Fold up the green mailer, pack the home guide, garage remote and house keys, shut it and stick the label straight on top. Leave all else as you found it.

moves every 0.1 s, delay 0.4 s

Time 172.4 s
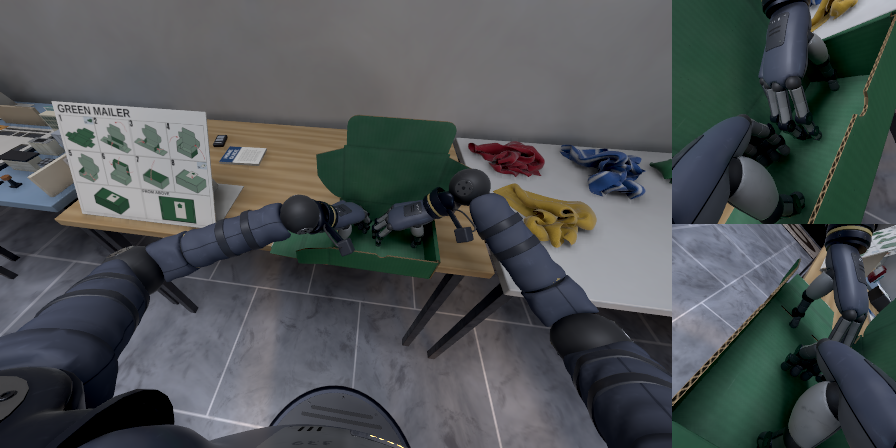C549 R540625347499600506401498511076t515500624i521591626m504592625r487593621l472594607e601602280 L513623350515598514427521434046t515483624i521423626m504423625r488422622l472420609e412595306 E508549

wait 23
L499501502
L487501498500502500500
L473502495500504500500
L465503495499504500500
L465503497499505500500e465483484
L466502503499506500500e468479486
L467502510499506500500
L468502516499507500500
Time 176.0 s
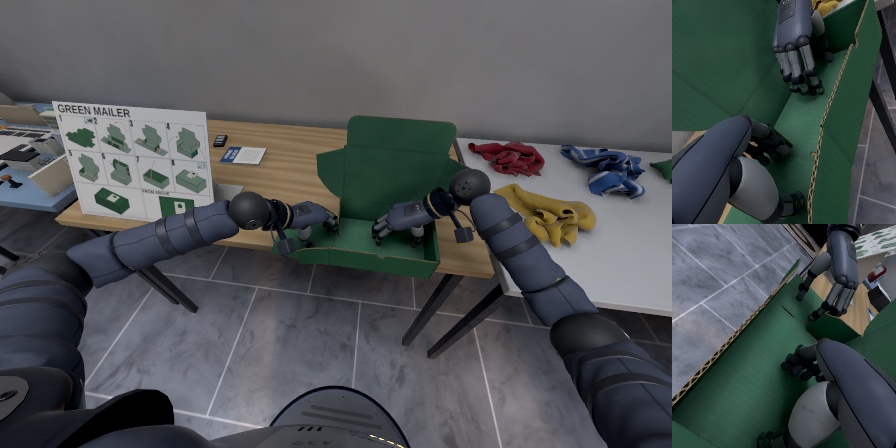C549 R540625347499600506401498511076t515500624i521591626m504592625r487593621l472594607e601602280 L489623350517598511419521445045t515483624i521423626m504423625r488422622l472420609e390583296 E508549

L508468482496512507500
L512477474496511507500
L514487467497509506500
L514496466497506505500
L509500478498503503500
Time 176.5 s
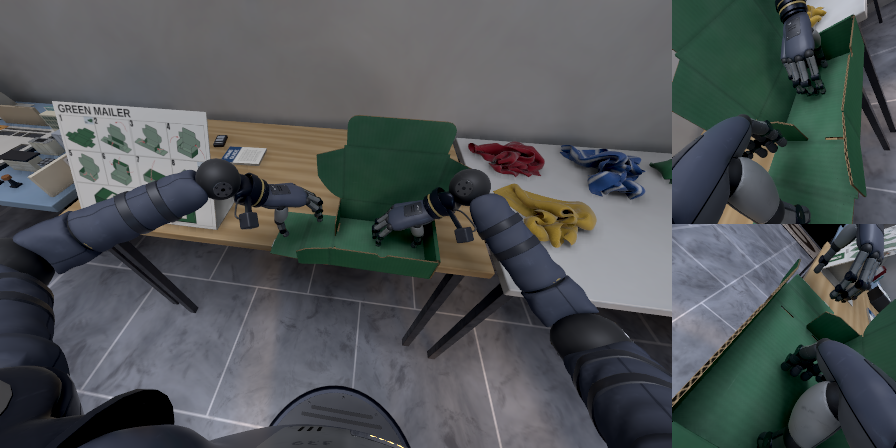C549 R540625347499600506401498511076t515500624i521591626m504592625r487593621l472594607e601602280 L480609349513599507411515456075t515498625i521409626m504408625r487408622l472407608e385573295 E508549

hold
hold
L501502503
hold
Le504509500
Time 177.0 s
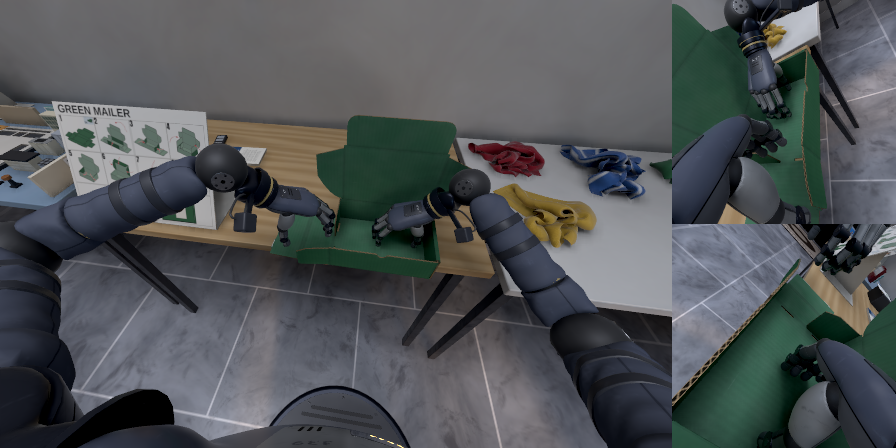C549 R540625347499600506401498511076t515500624i521592626m504592625r487593621l472594607e601602280 L485602333504600501405504469076t515499624i521408626m504408625r487408622l472406607e387571299 E508549

Le508522499
Le511530498
Le514532498
Le516533497
Le523542496
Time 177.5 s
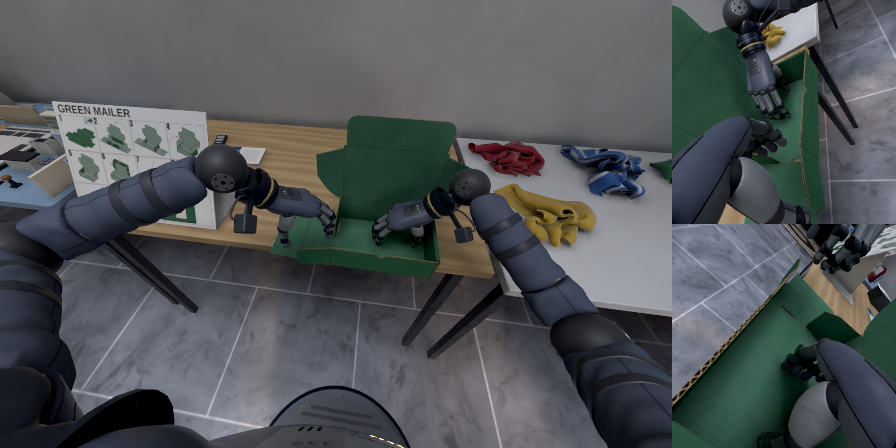C549 R540625347499600506401498511076t515500624i521592626m504592625r487593621l472594607e601602280 L485602333504600501405504469076t515499624i521408626m504408625r487408622l472406607e388572299 E508549

Le526541495
L501501503500500501500e526534496
Le529533496
Le532532495
Le533529495
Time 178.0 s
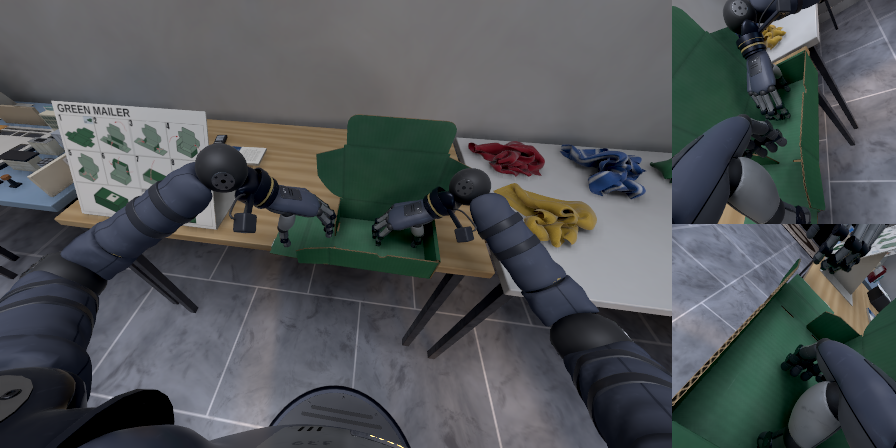C549 R540625347499600506401498511076t515500624i521592626m504592625r487593621l472594607e601601280 L486602332504600501405504469076t515499624i521408626m504408625r487408622l472406607e395589298 E508549

hold
Le508506499
hold
hold
L523502496499501502500
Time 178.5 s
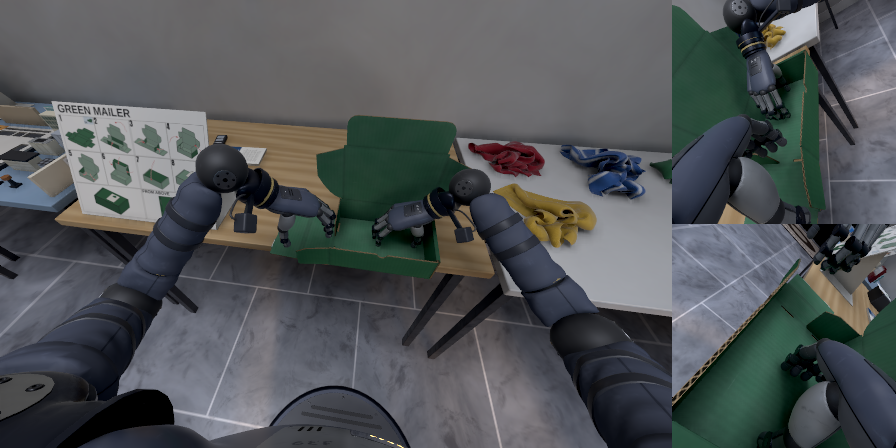C549 R540625347499600506401498511076t515500624i521591626m504592625r487593621l472594607e601602280 L485602333504600501405504469076t515499624i521408626m504408625r487408622l472406607e410606295 E508549

L541505491498501503500
L533515494499501503500
L513526499
L501532501
L499531502500501500500
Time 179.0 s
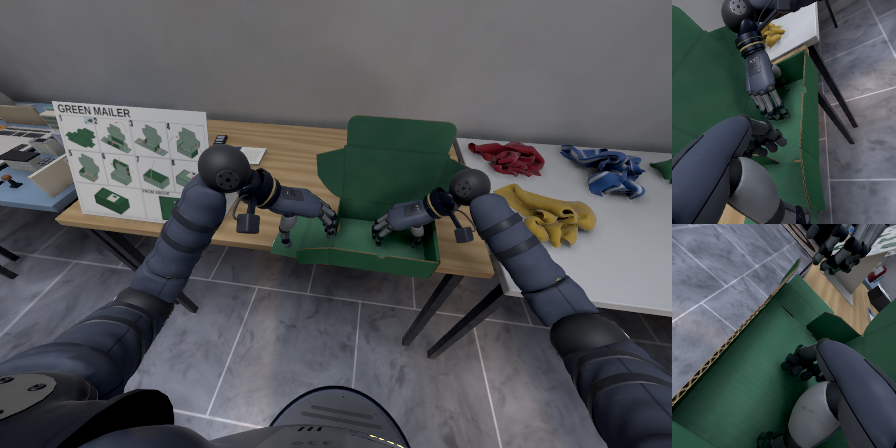C549 R540625347499600506401498511076t515500624i521591626m504592625r487593621l472594607e601602280 L489602332503600500405503469076t515499624i521408626m504408625r487408622l472406607e415608296 E508549

L499520505500507500500i501500500
L499509507500515500500
L500502509500519500500
L501502509499519500500t500496500i501505500m500504500r500504500l501508502e506495510
L501502509499519500500t500488500i501513500m500512500r500512500l501510502
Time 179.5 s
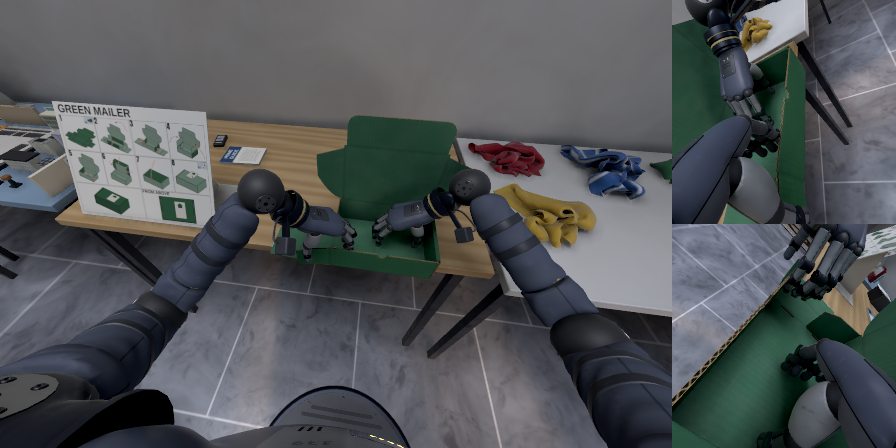C549 R540625347499600506401498511076t515500624i521591626m504592625r487593621l472594607e601602280 L497614330500600500404500470076t515499624i520407625m504408625r487407622l472406607e418612293 E508549

L501502509500518500500m500512500r500512500
L502502509500517500500t500489500i501513500m500510500r500506500l500505500
L503501510500515500500t499495500i501504500m500501500r500504500l500503500
L505502511500509500500t499488499i500507500m500502500l500503500
L507502513t500483498i500508500m500503500r500505500l500504500
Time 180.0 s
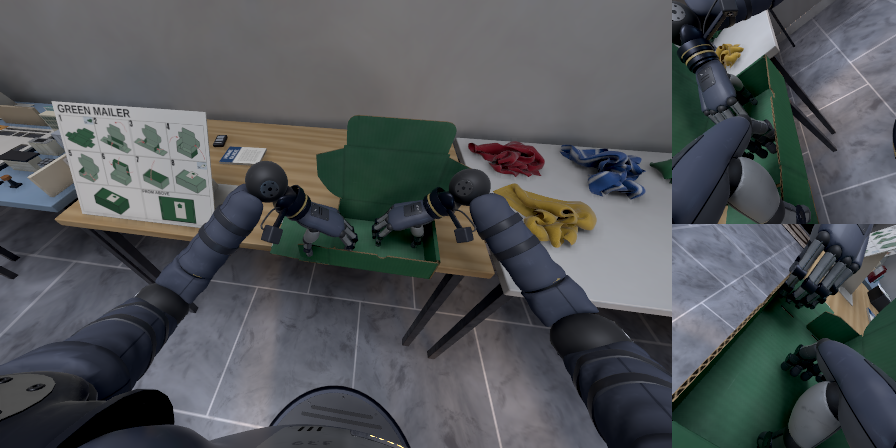C549 R540625347499600506401498511076t515500624i521592626m504592625r487593621l472594607e601601280 L496616333500600499400500501070t515496624i520409625m504412625r488412622l473413609e419610297 E508549

L509501512
L511501511t500485497i500508499m500507499r500507500l500507500
L512501509t498508500i500497500m500499500r500499500l500499500
Lt497512501
Lt497515502
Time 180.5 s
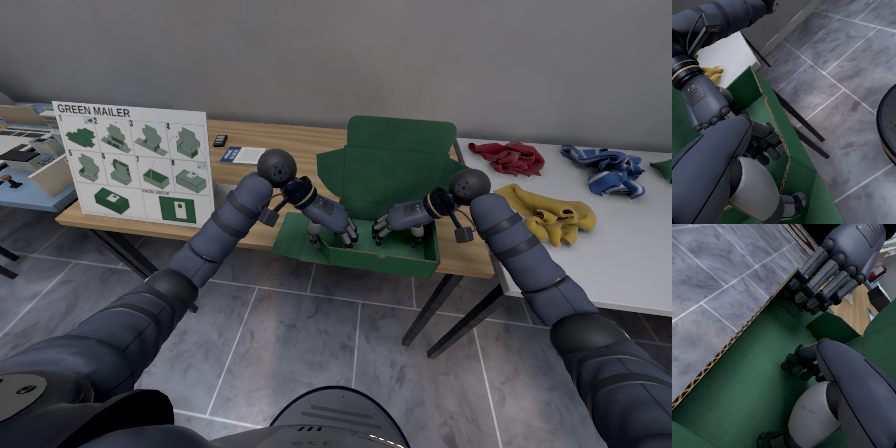C549 R540625347499600506401498511076t515500624i521591626m504592625r487593621l472594607e601602280 L498616338500600499402500521045t516482624i521423625m504421625r488421622l473419609e423606302 E508549

L501502502t498509500r500498500
R501502502500500500500 Lt499504500
L501501502t499501500
R500502502 Lt500498500
Lt500497500
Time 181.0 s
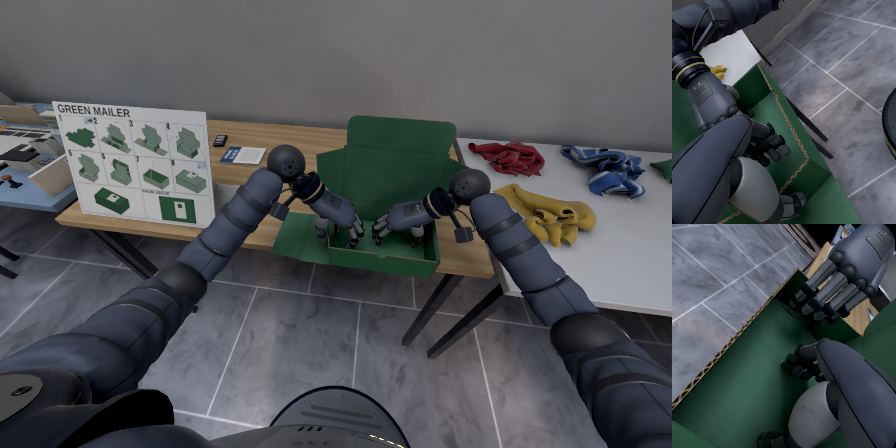C549 R540625347499600506401498511076t515500624i521592626m504592625r487593621l472594607e601602280 L502616341500600500402500521048t515486624i521423625m504422625r488422622l473420609e427605304 E508549

Lt500496500
R500504500i500500499 Lt500495500
R501512500499500501500 L502500501t500494500
R502517499 L504499501t500494500
R503518499498500501500l500499500 L504499501t500495500
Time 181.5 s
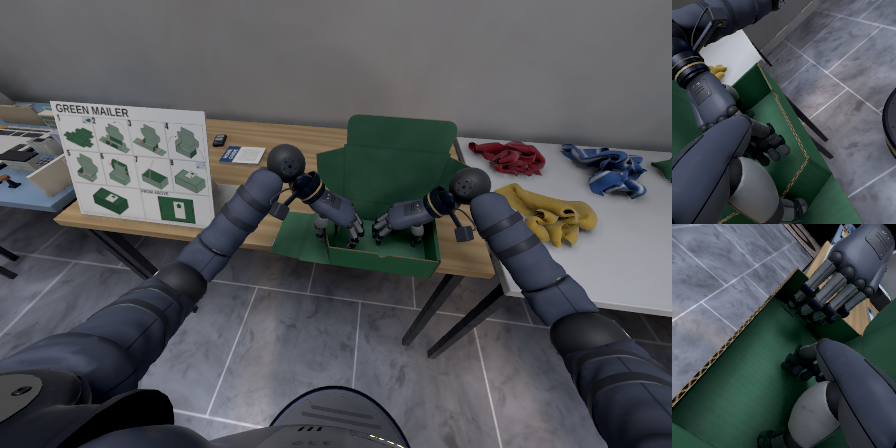C549 R540625346499600506401499511075t515501624i521592626m504592625r487593621l472594607e601601279 L502616340500600500402500521053t514490624i521423625m504422625r487422622l473420609e427605304 E508549

Rt501502501i501501500 L499497501500501501500t500495500
R503518500t502502501 L489488498t501496500
Ri501501501l500499500 L483477495500500500500
Rt502502501l501499501 L486470495e486486507
Rm499501501 L490471496500498500500t500502500i500498500m500499500r500498500l500498500e483482509
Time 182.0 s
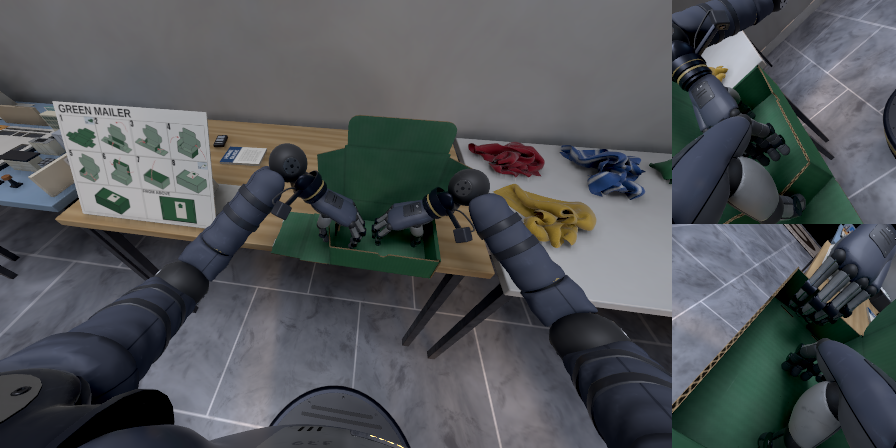C549 R540626347500600507401499511077t514500624i520592625m504592625r487593621l472594607e601602280 L503616341500600500402501521048t514485625i521423625m504422625r487422622l473420609e428605305 E508549

L489484496499492499500t500503500e480491499
Rt503502501l500501500 L486496496499487497500t500504500m500499500
Ri501501500 L484502495500484496500
Rm500500499 L484502495500484496500
L485502495500484496500
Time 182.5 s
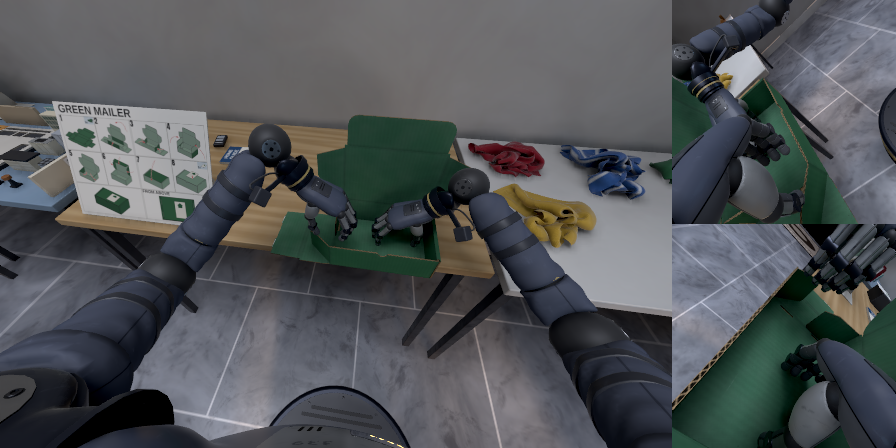C549 R540625347499600506401499511076t514501624i521592626m504592625r487593621l473593608e601601280 L496603338500600501402500520045t515482625i521422625m504422625r487421622l473420609e421599308 E508549

Rt503503500i501502499 L486502496500484496500
L485502495500484496500
L485502495500484497500
Rt503503501m500500501 L485502495500484497500
Rt504503501 L485502495500484496500
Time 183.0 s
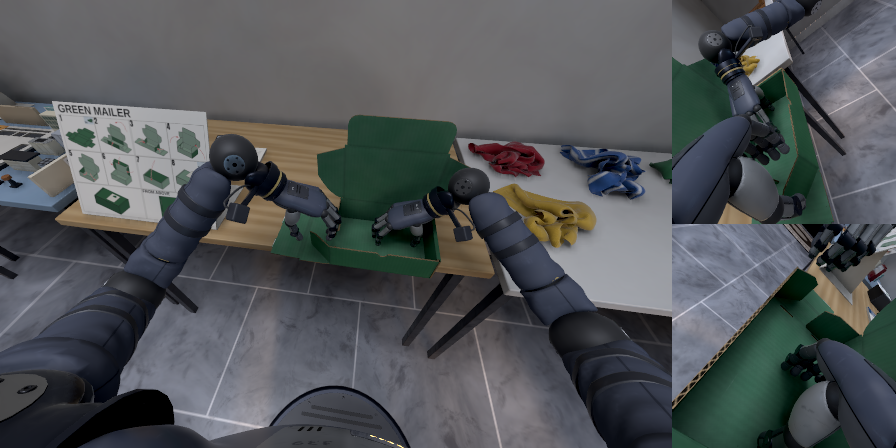C549 R540625347500600506401499511076t514501625i521592626m504592625r487593621l473593608e601601280 L488602334507600502401507493050t515486625i521421625m504421625r487420622l473418609e409602298 E508549

L485502495500484496500
L487502495500486497500
hold
Rt504504501i500501501 L499502501500498500500
hold
